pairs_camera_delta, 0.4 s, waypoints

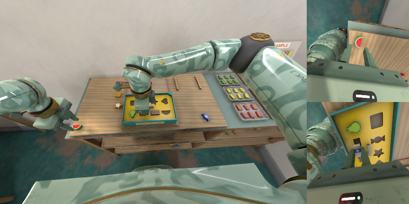R -39 34 451, 1 56 83, -3 -83 56, 19. L -349 95 443, 0 56 83, 2 -83 56, 36. Base. Camera 488, 0 -56 -83

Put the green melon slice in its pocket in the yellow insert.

R: position x=-9 y=+8 z=+15 rotation rx=+0.0 ry=-1.5 rz=-1.4 grip=-5 | L: position x=-8 y=+5 z=+4 rotation rx=+0.0 ry=-1.1 rz=-1.7 | base forward=+0 left=+0 turn_left=+0.0
